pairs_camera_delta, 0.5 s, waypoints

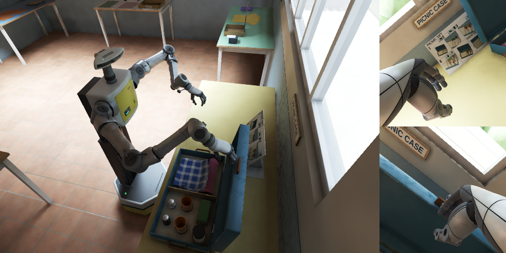R 173 158 1074, 14 71 69, 97 5 -25, 32, tips 15 27 134, 25 75 135, 6 75 135, -11 75 131. L 71 -177 1691, 20 73 65, -92 -8 38, 40, tips 14 -23 134, 25 -79 135, 6 -79 135, -12 -79 131. Base. Camera 1326, -5 -70 -71

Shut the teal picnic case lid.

R: position x=+39 y=-7 z=-31 rotation rx=-0.3 ry=+2.2 rz=-0.1 grip=+1 thumb thumb_x=+0 thumb_y=+0 thumb_z=+0 index index_x=+0 index_y=+0 index_z=+0 middle middle_x=+0 middle_y=-1 middle_z=-1 ring ring_x=+0 ring_y=+0 ring_z=+0 | L: position x=-19 y=-15 z=-5 rotation rx=+0.7 ry=+0.8 rz=-0.3 grip=-1 thumb thumb_x=+0 thumb_y=+0 thumb_z=+0 | base forward=+0 left=+0 turn_left=+0.0
